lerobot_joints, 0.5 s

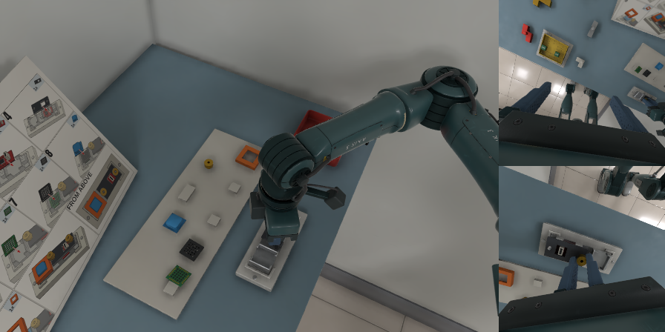R joints 78 68 -78 114 -94 92 -153, 406 -310 56, 0 0 -100, -31 95 0, 17. L joints 135 11 -119 61 -44 97 -139, 507 89 329, 0 0 -100, 0 -100 0, 110. Torso joints 380. Base. Camera 393 62 739, 10 -59 -80, -98 -22 4
{"right_j1.pos": 78.2, "right_j2.pos": 68.2, "right_j3.pos": -78.2, "right_j4.pos": 114.1, "right_j5.pos": -93.6, "right_j6.pos": 92.4, "right_j7.pos": -153.0, "right_grip.pos": 16, "left_j1.pos": 134.6, "left_j2.pos": 11.4, "left_j3.pos": -119.4, "left_j4.pos": 61.4, "left_j5.pos": -44.1, "left_j6.pos": 97.3, "left_j7.pos": -138.7, "left_grip.pos": 100, "t1.pos": 380.1, "forward.pos": 0.0, "left.pos": 0.0, "turn_left.pos": 0.0}

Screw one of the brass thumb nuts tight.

{"right_j1.pos": 80.1, "right_j2.pos": 68.4, "right_j3.pos": -80.1, "right_j4.pos": 114.2, "right_j5.pos": -93.1, "right_j6.pos": 91.9, "right_j7.pos": -97.5, "right_grip.pos": 0, "left_j1.pos": 134.6, "left_j2.pos": 11.3, "left_j3.pos": -119.3, "left_j4.pos": 61.0, "left_j5.pos": -44.0, "left_j6.pos": 97.6, "left_j7.pos": -138.8, "left_grip.pos": 100, "t1.pos": 378.3, "forward.pos": 0.0, "left.pos": 0.0, "turn_left.pos": 0.0}
